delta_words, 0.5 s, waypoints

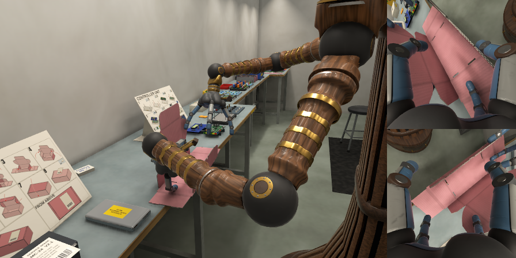R 56 409 1266, -16 90 -40, -99 -13 10, 195, tips 0 -109 179, 108 0 179, 0 108 179, -108 0 179. L -73 488 1016, 21 64 74, 93 10 -35, 153, tips 0 87 179, 85 0 179, 0 -85 179, -75 0 178. Base. Camera 1362, -1 31 95, 100 4 0

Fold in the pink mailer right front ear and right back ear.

R left 19 down 29 away 52 tipnear 7 cw 10 tipright 5 close 24t500511503i484500504m500484504r515500504 L right 1 down 12 away 1 tipaway 1 close 14t500498500i500500500m501501500r444506485 B500500500
